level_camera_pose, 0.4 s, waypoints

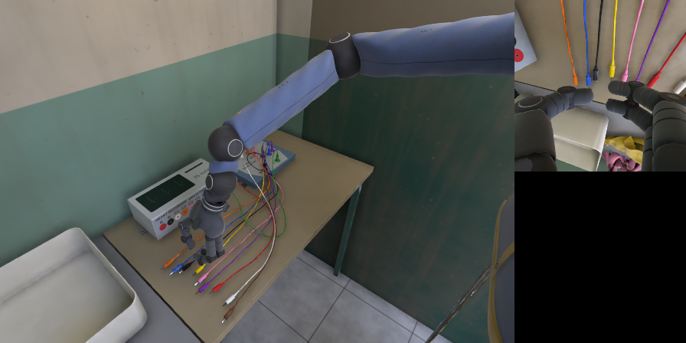R -200 692 532, -38 92 -10, 74 24 -63, 19, tips 0 -21 158, 15 20 160, -15 20 160. Base. Camera 778, -1 60 80, 100 2 0
R450673383462592490574524437019t500500500i500500500m500500500 B500500500

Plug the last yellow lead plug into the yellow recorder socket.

R453682386482598491578509438019 B500501500
